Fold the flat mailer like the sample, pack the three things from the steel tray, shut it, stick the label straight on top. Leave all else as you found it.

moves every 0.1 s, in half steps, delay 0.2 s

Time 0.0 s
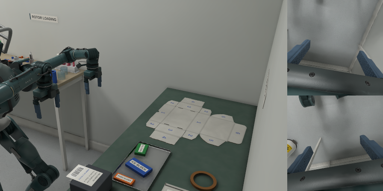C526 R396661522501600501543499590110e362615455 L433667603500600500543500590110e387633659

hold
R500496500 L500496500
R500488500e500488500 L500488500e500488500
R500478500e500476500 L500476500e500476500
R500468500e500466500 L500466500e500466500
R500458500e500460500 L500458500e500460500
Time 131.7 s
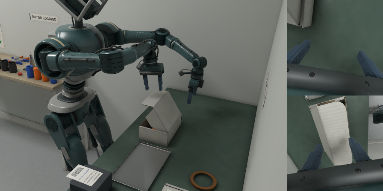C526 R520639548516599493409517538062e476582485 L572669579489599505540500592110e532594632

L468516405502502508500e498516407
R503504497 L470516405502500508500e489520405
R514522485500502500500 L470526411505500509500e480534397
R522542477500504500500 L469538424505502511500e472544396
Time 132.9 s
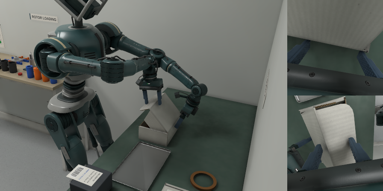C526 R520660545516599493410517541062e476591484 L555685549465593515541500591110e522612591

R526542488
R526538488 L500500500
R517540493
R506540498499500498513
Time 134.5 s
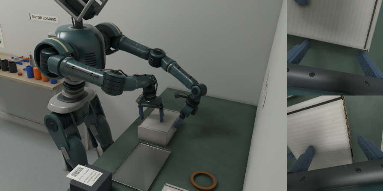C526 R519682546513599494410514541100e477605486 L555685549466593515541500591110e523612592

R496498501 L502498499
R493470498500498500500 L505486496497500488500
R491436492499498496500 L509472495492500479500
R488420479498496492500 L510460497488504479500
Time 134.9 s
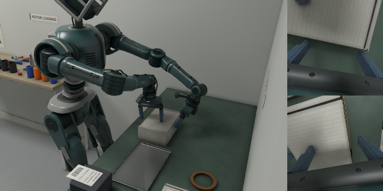C526 R519680545512599494409513540100e477604485 L555684549469594515541499591110e525610595

R482424451496494485500 L507452496484514482500
R480434423494494479460e453444426 L505446494484524488460e516452547
R481452406494494479460 L503446497486530494460e509456537
R483466399494494479460 L504450505486534496460
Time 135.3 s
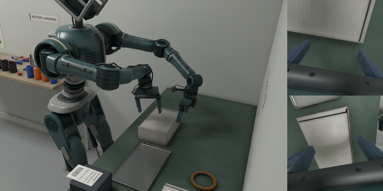C526 R516665538521597493410523537100e473596478 L557675549482598507548502588110e529602605

R482474397494494479460 L506456513486534496460
R484476396493494477460 L506458521486534496460
R484476396493494477460 L506462529486534496460
R484476396492494479463e396490443 L510466535488532495462
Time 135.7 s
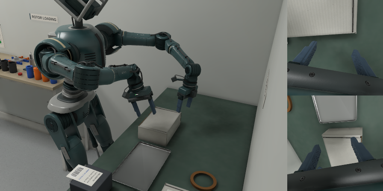C526 R512657515538592490414539531066e457588460 L558664550488599500569508572077e531594614

R484476396492494479500e388494451 L511468538488532495500
R484476396493494477500e375504457 L510468541486532496500
R482476397493494477500e370512467 L508470541487534498500
R484474396494494479500e376514482 L510468541486534496500
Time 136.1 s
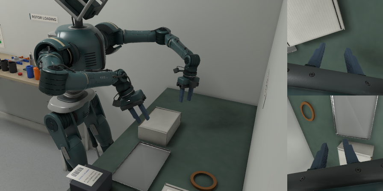C526 R508651489556582487421557524025e426588444 L560656559491599491587512549036e532590630

R484476396494494479500e377516492 L510468541488532495500
R484474396493494477500e384518503 L510468541488532495500
R484474394493496477500 L509468539486534496500
R484474394493496477500 L508468541486534496500
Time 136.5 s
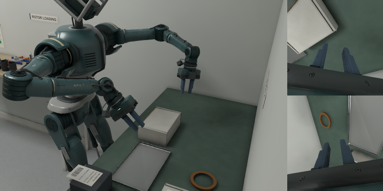C526 R504645465569571486431571516024e399591442 L562648568492598484596512524034e529588642

R484474396493494477500 L508470541489532497500
R486478417495494483500 L510468541488532495500
R492488457497498490500 L509468539486534496500
R499496490 L508468541486534496500
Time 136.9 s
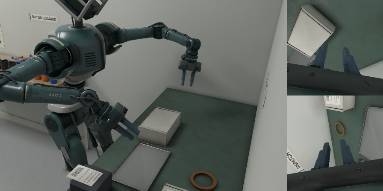C526 R500640444580558486443581511024e382595446 L564641578491597476600509498034e526588652

R502500501498500501500 L510468543486534496500
L508468541488534495500
L507468540488532495500
L507474531489526497500
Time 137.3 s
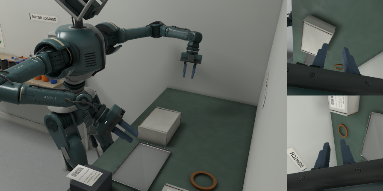C526 R500640442581557486444582510024e381595446 L566635586487594469597504474034e524588658

L503488516
L501498504499504498500
L500500500
L500500500500500500500
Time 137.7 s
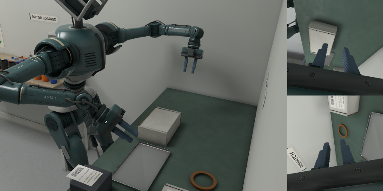C526 R500640442581557486444582510024e381595446 L567630591485593466591500459034e522589662

B497500496
B486502484
B470505466
B457508450
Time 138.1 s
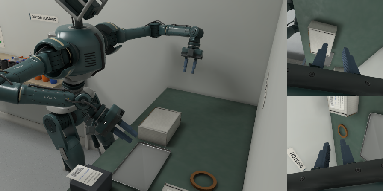C526 R496640442580558484443582511024e377595448 L566631589484593466590500457034e521589661

R492496503 B450509442
B450509441
B456508448
B468506462
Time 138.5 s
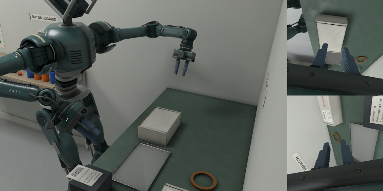C526 R455640444577557471446582520024e339595469 L548630577479593469582500443034e517589655

B483503480
hold
hold
hold
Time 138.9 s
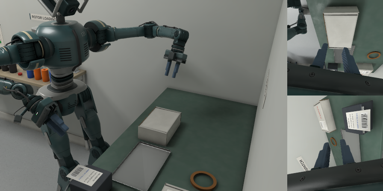C526 R437640447574557465448582524024e323595481 L540630573477593471578500437034e515589653

hold
hold
hold
hold
